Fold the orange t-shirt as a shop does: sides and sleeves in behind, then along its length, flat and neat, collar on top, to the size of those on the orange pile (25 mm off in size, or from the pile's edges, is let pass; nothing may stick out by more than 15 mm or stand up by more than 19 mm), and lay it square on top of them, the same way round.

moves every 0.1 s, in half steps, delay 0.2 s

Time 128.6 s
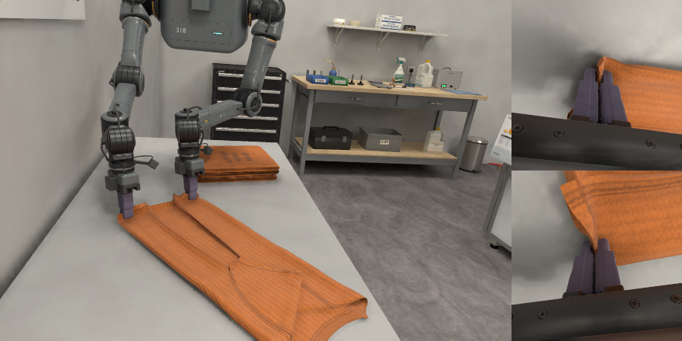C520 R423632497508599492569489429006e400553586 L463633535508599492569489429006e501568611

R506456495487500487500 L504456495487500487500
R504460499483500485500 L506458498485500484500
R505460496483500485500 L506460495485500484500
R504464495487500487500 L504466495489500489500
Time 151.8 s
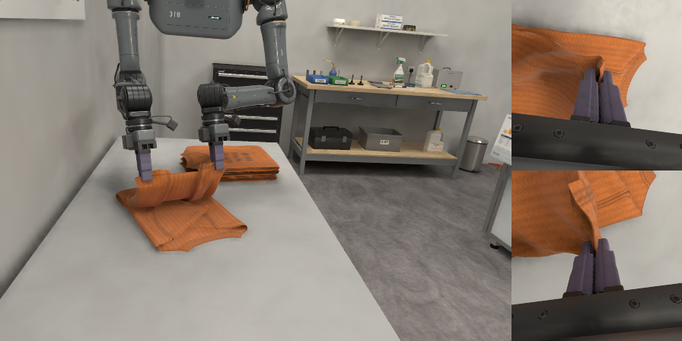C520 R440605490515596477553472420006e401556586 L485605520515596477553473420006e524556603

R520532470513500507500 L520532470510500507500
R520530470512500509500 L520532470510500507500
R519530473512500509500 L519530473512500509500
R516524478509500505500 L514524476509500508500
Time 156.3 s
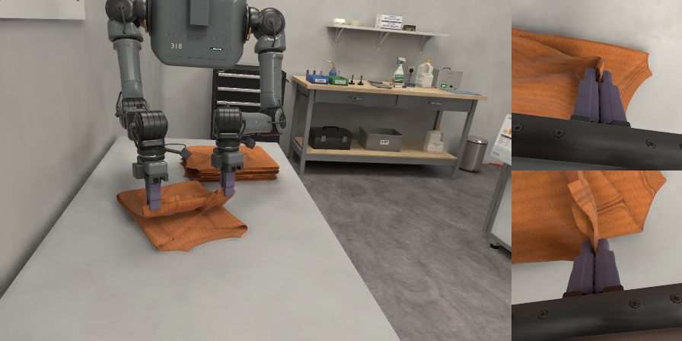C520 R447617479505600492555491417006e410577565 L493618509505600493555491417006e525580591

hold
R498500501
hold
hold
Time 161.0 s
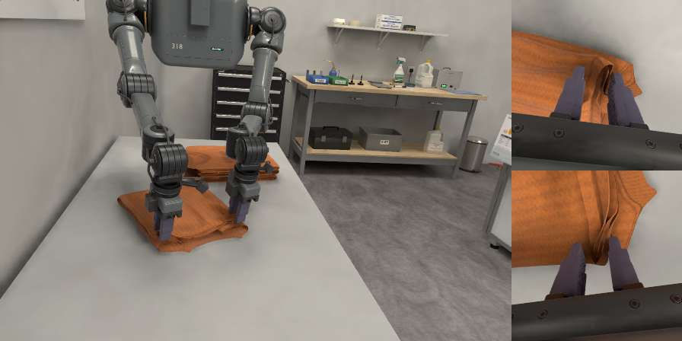C520 R456629466490598515555518418030e421553536 L501629496490598515554518418030e510574576

R521502469481500489500 L522504470480500487500
R520498467483500488500 L521498469481500489500
R518490471483500488507 L516490472483500488507
R509482483487500493500 L509482483488500491500
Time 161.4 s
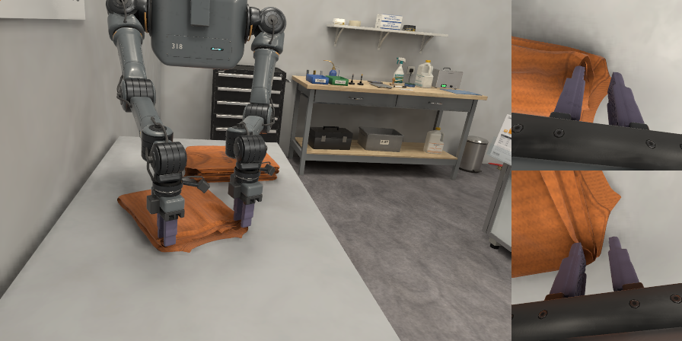C520 R460630459500600500555500416030e421556538 L506630489500600500555500417030e512575577

R502476496495500496513 L504474495495500496513
R498470504 L498470504
R496470508500500500505 L495470509501500502511
R493472513501500502500 L493472513
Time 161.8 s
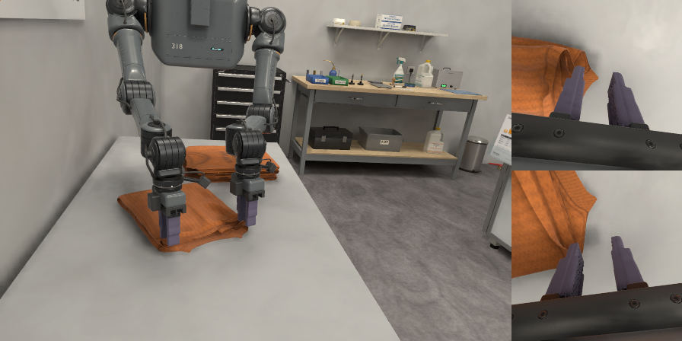C520 R462625456505600493555491417043e420559541 L508625486505600493555491417043e516575578

R491472515 L493472513
R493478510503500500500 L493478510503500500500
R495486506 L495486506
R498492504501500502500 L497492502
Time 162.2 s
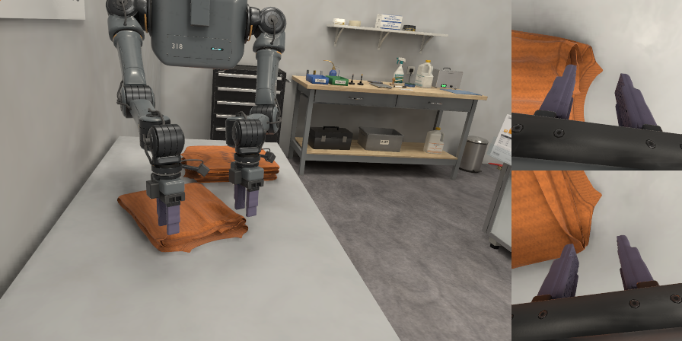C520 R460618459504600493555492417047e419562544 L506619489504600493555492417048e518575578

R498498501501500502503 L498498501501500502503
R500500500
hold
hold
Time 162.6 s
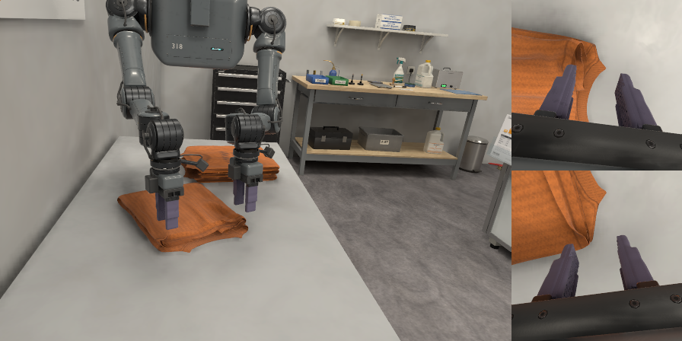C520 R460617459504600494555493417047e419562544 L506617490504600494555493417048e519575578

L501500502
hold
L500500500
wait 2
R496508505501500502503 L498508504501500502504
R494518512505500504508 L497518510505500504516
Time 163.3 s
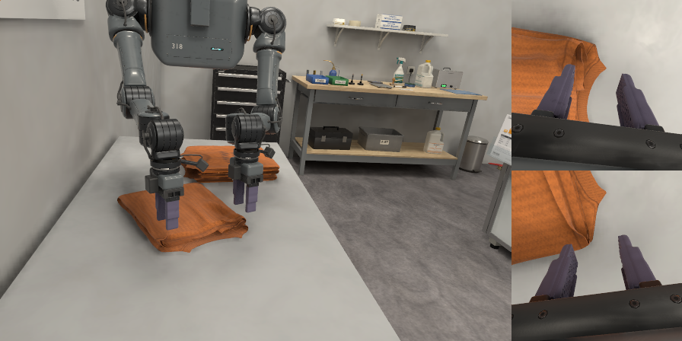C520 R460617459504600494555493417050e419562544 L506617490504600494555493417051e519575578

R489528519510500507500 L497528515510500507500
R489534519515500509512 L497534515513500507525
R491540515515500509500 L496540511513500507500
R495542509512500509500 L496542505510500507500
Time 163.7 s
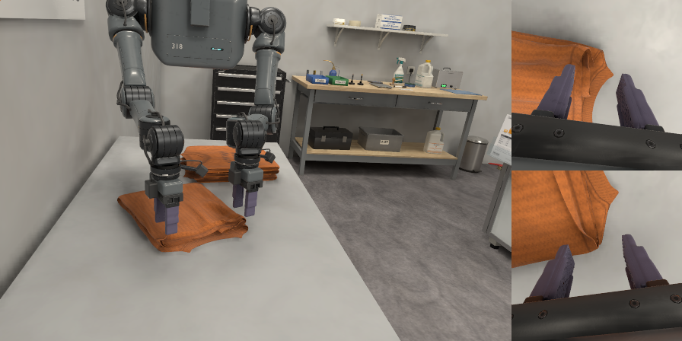C520 R458623463499600502555502417062e419561543 L505623493499600502555502416062e515575579

R496542505509500505500 L498542504506500505500
R500540500505500504500 L500542503
R500534500 L500534500501500502500
R500524500 L500524500
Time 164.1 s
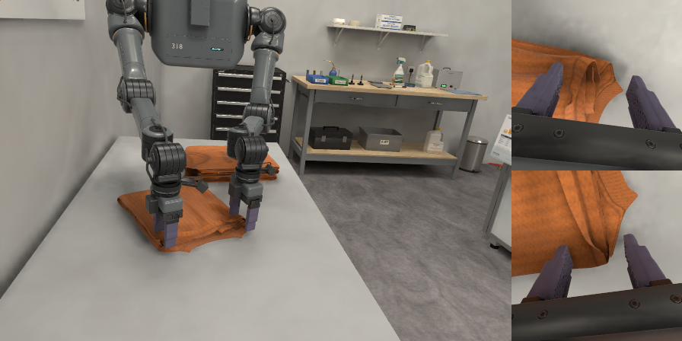C520 R457632464494599509555511417062e421555537 L504633494495600507555509417076e511575578

R500512500500500500500 L502512499
R502504499 L500504500
hold
hold
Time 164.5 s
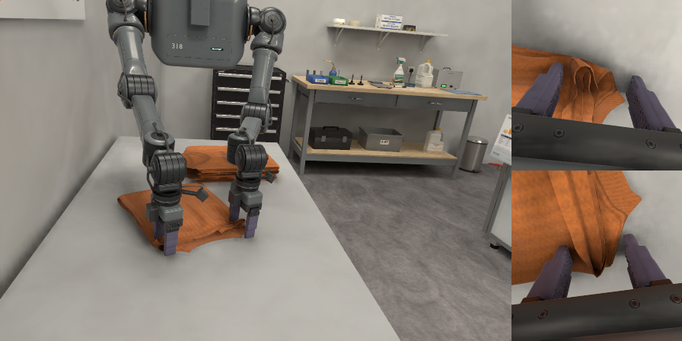C520 R457636464494599509555511417062e422552536 L505636493495600508555509417076e510574577

hold
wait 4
R498502501500500500495 L500502503503498500494
R498502504501500502491 L498502504503498500488
R498502504 L496502505
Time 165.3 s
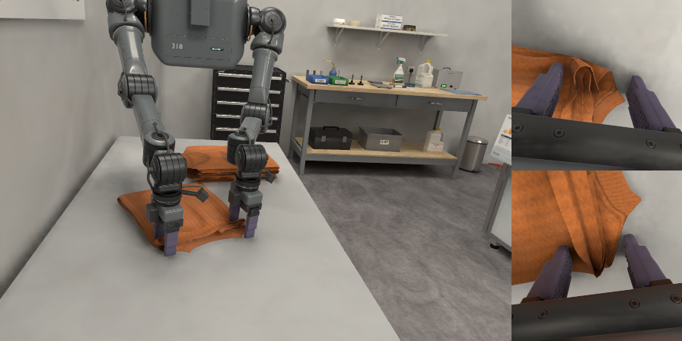C520 R457636464493599510555512417062e422552536 L505636494494599509555510417076e509574577

R496502505502500499490 L496502508501500502483
R496504505 L496502508
R498502504501500502497 L496502505500500500490
R498502504 L496502505500500500494
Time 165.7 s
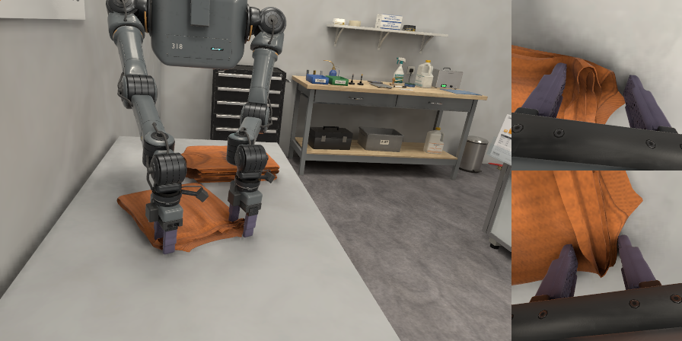C520 R456636465493599511555513417050e422553536 L504636495493599510555512417059e509575578

R498502504501500502497 L496502505501500502490
R496504505 L495502506
R496502505500500500497 L496502505503500500490
L499502506503500500496
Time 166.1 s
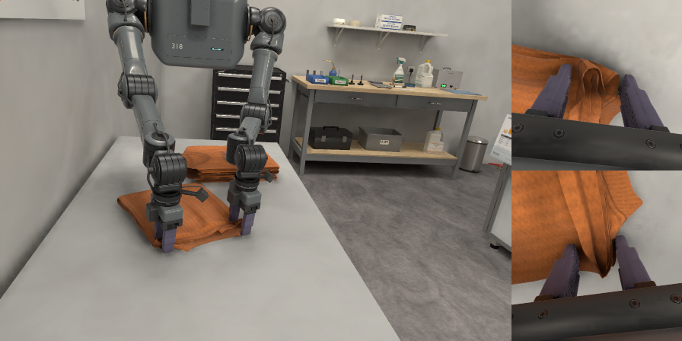C520 R456636465492599512554514417044e422553536 L503636496492599511555513417049e509575578

R497504502503500500497 L498502504501500502492
R497504502 L498502504
R497502502501500502497 L498502504501500502497
R496504505
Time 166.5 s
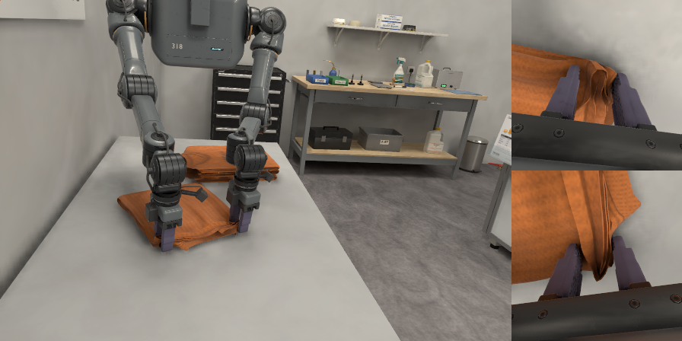C520 R456636466492599513554515418038e422552536 L502636496492599512555515418041e509575578

R498502504501500502497 L498502504503500500496
R496504505 L498502507
R496504505
L499504506
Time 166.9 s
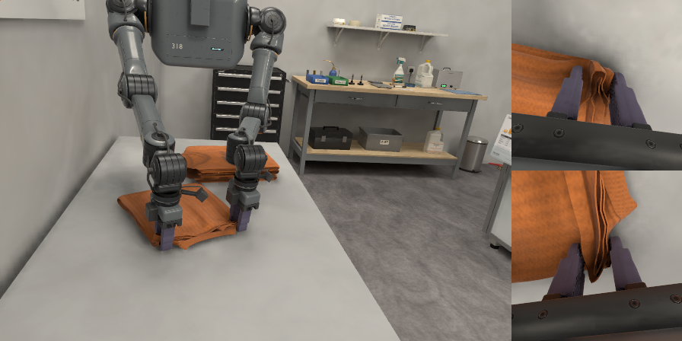C520 R455636466491599514554517418033e422552536 L502636497491599514554517418034e509575578

hold
hold
hold
R498504504503500500497 L498502504501500502496
R496502505504500502493 L498502504504500502492
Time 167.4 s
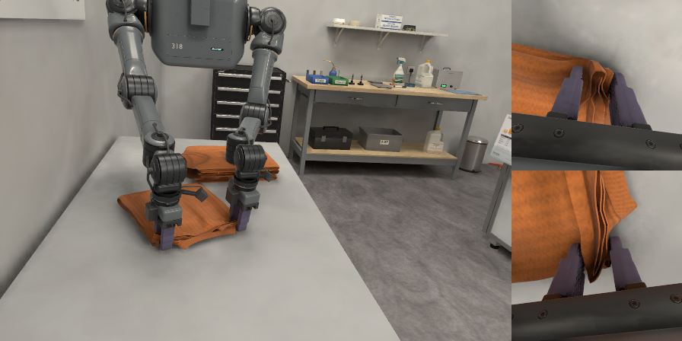C520 R455636467491599514554517418033e422553536 L502636498491599514554517418034e509575578

R496502505 L498504504
R496504505501500502490 L499502506501500502494
R495504506501500502500 L498502507501500502500
R496502505503500500495 L499504506503500500496
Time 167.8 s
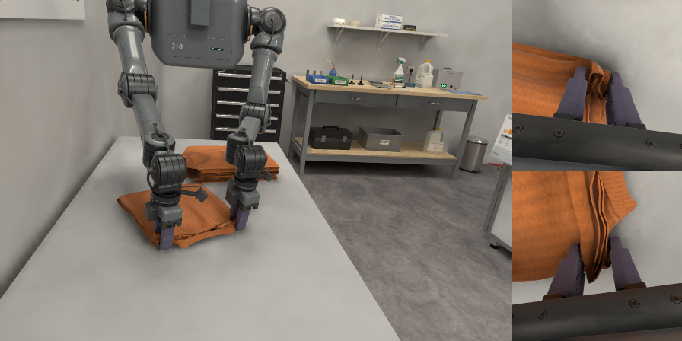C520 R455636467490598516554519418029e422552535 L501636498490598516554519418024e508575578

R496504505504500502500 L499504506504500502500
R496504505 L498504504
hold
hold
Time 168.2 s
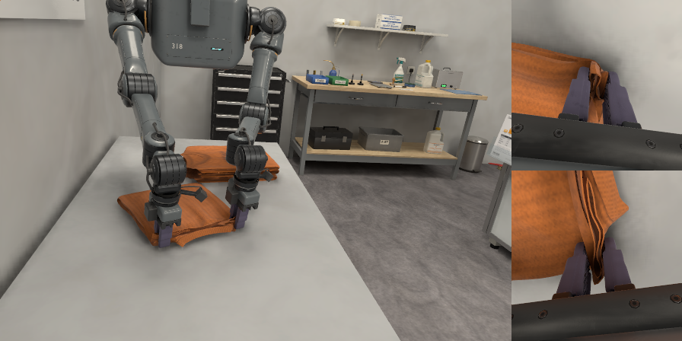C520 R454635468488598518554521419020e423551535 L501635499488598518554521419020e508574578

hold
hold
L499504506
R496504505501500502490 L499504506502500499490
R496502508501500502490 L496502508503500500490
